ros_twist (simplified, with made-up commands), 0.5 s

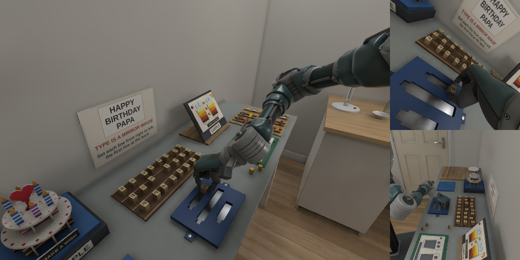R 430 -163 830, 4 0 -100, 96 -28 4, 8, tips 15 31 123, 16 63 125, 6 45 63, -10 43 56, -22 42 51. Base. Camera 344 265 1284, 24 -84 -49, -96 -28 1

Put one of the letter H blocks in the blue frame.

twist: {linear: {x: 0.000, y: 0.000, z: 0.000}, angular: {x: 0.00, y: 0.00, z: 0.00}}
gripper: {position: 0.011}
thumb: {thumb_x: -0.001, thumb_y: -0.022, thumb_z: 0.005}
index: {index_x: -0.001, index_y: 0.020, index_z: 0.005}
middle: {middle_x: 0.000, middle_y: 0.000, middle_z: 0.000}
ring: {ring_x: 0.000, ring_y: 0.000, ring_z: 0.000}
little: {little_x: 0.000, little_y: 0.000, little_z: 0.000}
cmd_vel: {linear: {x: 0.000, y: 0.000}, angular: {z: 0.000}}
